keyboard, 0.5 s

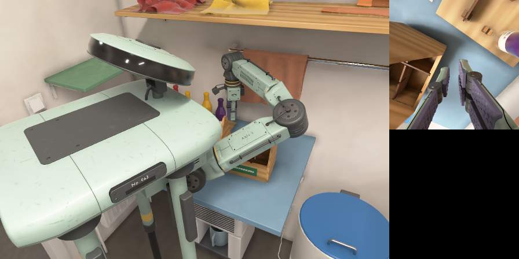R 124 640 1052, 0 100 0, -4 0 100, 14. Base. Camera 817, -4 56 83, 100 6 0

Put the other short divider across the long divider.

> a67 w22 e21
